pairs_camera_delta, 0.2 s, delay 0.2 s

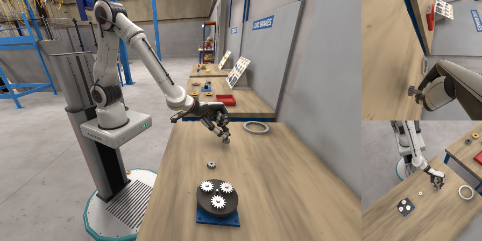R 212 63 753, 64 76 -11, 58 -39 71, 3, tips 21 48 176, 23 80 178, 9 64 90, -14 59 81, -31 59 73. Base. Camera 470, -5 -89 -45

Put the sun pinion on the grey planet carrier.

position x=-25 y=-4 z=-81 rotation rx=+0.0 ry=+0.9 rz=+0.3 grip=-3 thumb thumb_x=+1 thumb_y=+9 thumb_z=-2 index index_x=+1 index_y=-9 index_z=-3 middle middle_x=+0 middle_y=+0 middle_z=-1 ring ring_x=-1 ring_y=+3 ring_z=-1 little little_x=+0 little_y=+0 little_z=-1 | base forward=+0 left=+0 turn_left=+0.0
